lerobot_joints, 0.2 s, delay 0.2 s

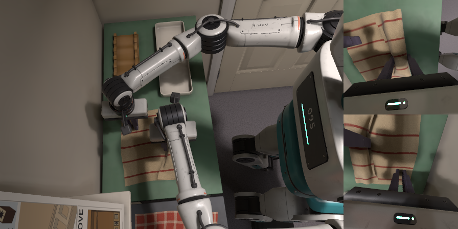R joints 83 7 -83 48 81 -90 -55, 600 -82 793, 1 0 -100, 99 10 1, 11. L joints 88 9 -94 84 88 -85 -9, 456 -16 795, 0 0 -100, -99 -10 0, 46. Torso joints 266. Base. Camera 426 236 1674, 4 -38 -92, -100 -4 -3
{"right_j1.pos": 83.2, "right_j2.pos": 7.5, "right_j3.pos": -83.5, "right_j4.pos": 48.4, "right_j5.pos": 81.0, "right_j6.pos": -89.6, "right_j7.pos": -55.2, "right_grip.pos": 9, "left_j1.pos": 87.8, "left_j2.pos": 8.7, "left_j3.pos": -94.0, "left_j4.pos": 83.6, "left_j5.pos": 88.3, "left_j6.pos": -85.4, "left_j7.pos": -9.2, "left_grip.pos": 36, "t1.pos": 265.9, "forward.pos": 0.0, "left.pos": 0.0, "turn_left.pos": 0.0}

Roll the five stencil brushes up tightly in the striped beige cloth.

{"right_j1.pos": 82.1, "right_j2.pos": 13.0, "right_j3.pos": -84.0, "right_j4.pos": 60.4, "right_j5.pos": 81.4, "right_j6.pos": -90.1, "right_j7.pos": -48.8, "right_grip.pos": 9, "left_j1.pos": 87.5, "left_j2.pos": 9.6, "left_j3.pos": -94.0, "left_j4.pos": 89.7, "left_j5.pos": 87.8, "left_j6.pos": -85.6, "left_j7.pos": -4.0, "left_grip.pos": 36, "t1.pos": 266.0, "forward.pos": 0.1, "left.pos": 0.0, "turn_left.pos": 0.0}
